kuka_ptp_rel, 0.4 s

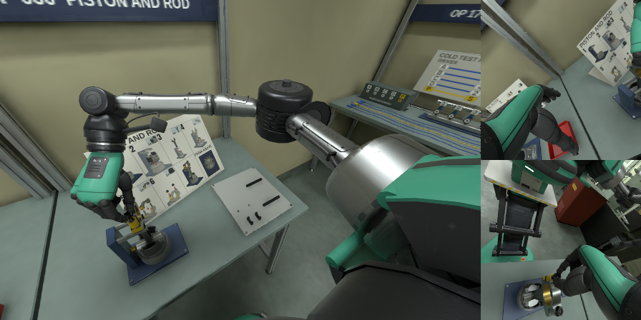R joints 92 18 -90 79 126 -86 -83, 399 37 248, 0 -1 -100, -80 60 -1, 1, tips 15 36 124, 16 58 126, 6 45 63, -10 43 56, -22 41 51. L joints 54 85 -37 135 70 -78 50, 401 271 312, 0 0 -100, -100 0 0, 96, tips 15 12 123, 21 -106 124, 4 -106 125, -13 -107 122, -28 -104 102. Torso joints 347. Base. Camera 88 -46 584, 63 -42 -65, -54 -84 2

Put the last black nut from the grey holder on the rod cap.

R: PTP_REL {A1 0.29, A2 -0.03, A3 -1.60, A4 0.06, A5 0.57, A6 1.22, A7 -0.80}
R: GRIP(0.3)
L: PTP_REL {A1 0.17, A2 -0.01, A3 0.14, A4 0.01, A5 0.19, A6 -0.18, A7 -0.03}
SET_torso({t1 -1.1})
